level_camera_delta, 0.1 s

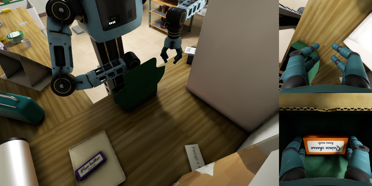R -62 621 538, 0 100 0, 78 0 63, 112, tips 19 -67 130, 19 66 131, -19 66 130, -19 -67 130. L 141 480 643, 0 100 0, 96 0 -28, 30, tips 18 23 131, 19 -23 131, -19 -23 131, -19 23 131. Base. Camera 656, -5 76 65, 100 6 0

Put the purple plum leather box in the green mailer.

R501496499500500500500t500501500i500500500m500500500r500500500 L500500500500500500501t500500500i500500500m500500500r500500500 B500500500
